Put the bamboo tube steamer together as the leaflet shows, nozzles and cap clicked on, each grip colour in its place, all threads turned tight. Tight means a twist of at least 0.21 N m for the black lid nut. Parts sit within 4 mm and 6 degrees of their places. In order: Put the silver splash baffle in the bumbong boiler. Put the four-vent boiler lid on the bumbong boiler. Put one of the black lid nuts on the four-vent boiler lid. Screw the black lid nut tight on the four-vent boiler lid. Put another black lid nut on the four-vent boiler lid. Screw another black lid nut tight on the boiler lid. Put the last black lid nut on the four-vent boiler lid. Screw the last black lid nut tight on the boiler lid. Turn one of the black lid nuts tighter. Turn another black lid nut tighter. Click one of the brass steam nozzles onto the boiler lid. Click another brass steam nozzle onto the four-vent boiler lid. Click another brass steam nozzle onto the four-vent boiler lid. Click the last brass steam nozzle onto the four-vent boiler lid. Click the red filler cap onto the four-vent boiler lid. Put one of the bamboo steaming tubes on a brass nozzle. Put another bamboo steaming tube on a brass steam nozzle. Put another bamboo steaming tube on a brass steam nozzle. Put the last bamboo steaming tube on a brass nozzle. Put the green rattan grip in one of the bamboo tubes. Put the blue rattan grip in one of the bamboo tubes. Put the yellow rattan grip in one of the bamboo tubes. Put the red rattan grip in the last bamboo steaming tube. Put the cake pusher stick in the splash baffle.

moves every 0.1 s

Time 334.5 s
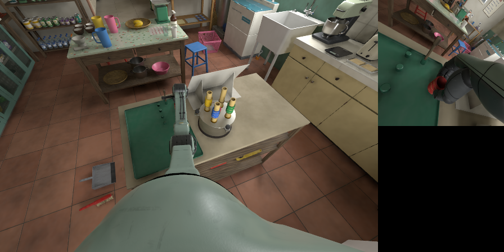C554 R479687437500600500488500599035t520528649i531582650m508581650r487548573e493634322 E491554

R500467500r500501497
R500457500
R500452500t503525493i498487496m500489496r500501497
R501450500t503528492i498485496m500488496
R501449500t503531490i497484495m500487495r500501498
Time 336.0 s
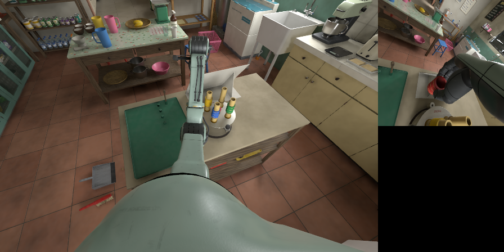C554 R509622428500600506508494599033t519529649i531582650m508580649r487552567e504624330 E491554

R548488486502507500500
R548490486502507500500
R548491486501507499500t504528492i498485496m499489496
R548490486501507499500t503523494i498487497m500491497
R547490486501507499500t503522494i499488497
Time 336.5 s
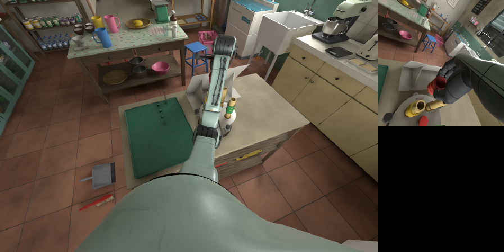C554 R536616420502599510522490597034t520528649i531582650m508580649r487552567e517625327 E491554

R545493487501507499500
R540497488502506499500
R526504492501504500500
R512510496500502500500
R504508499
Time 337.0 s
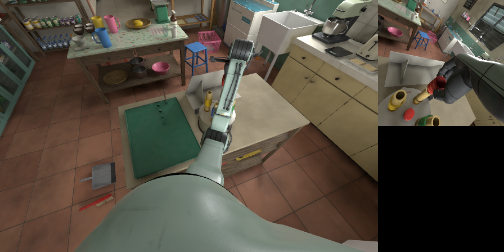C554 R551618416503599511529488595034t520528648i532582650m508580649r487552567e525626324 E491554

hold
hold
hold
hold
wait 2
R501504500502500502500
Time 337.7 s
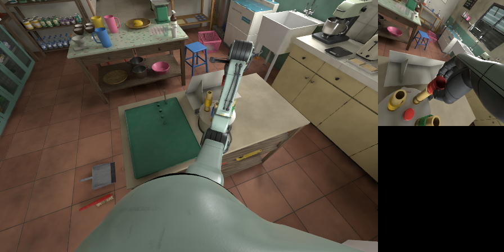C554 R552618416503599511529488595034t520528648i532582650m508580649r487552567e525627323 E491554

R503509500503500503500
R503513499t503523494i497486497
R501514499501499501500t503522495i498487497
R500511500i498487497
R500507500m499492497
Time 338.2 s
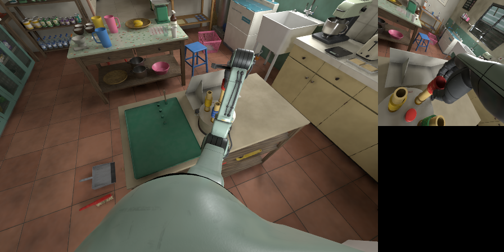C554 R552624416500599514529486595034t521528649i531582650m508580649r487552567e526631319 E491554

R500505501
R501504502499500501500
R501503504496500501500
R501504504494500502500
R501507504493500502500
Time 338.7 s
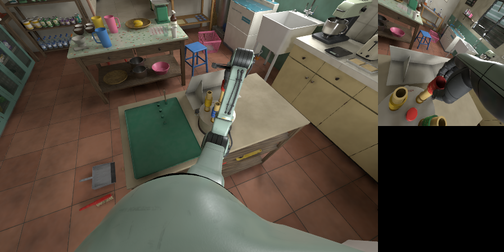C554 R552627417498600509529492595034t521528649i531583650m507580649r487552567e526629321 E491554

R501510503493501502500
R500517501
R500523501499500500500
R500528500
R500530500t501522495m500492498
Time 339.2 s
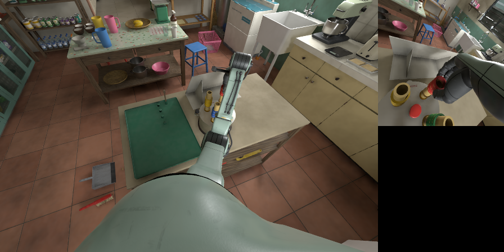C554 R553637418496600502529499596034t521528649i531583650m507580649r487552567e526630320 E491554

R500527499
R500523499
R500516500
R500510500
R500504500
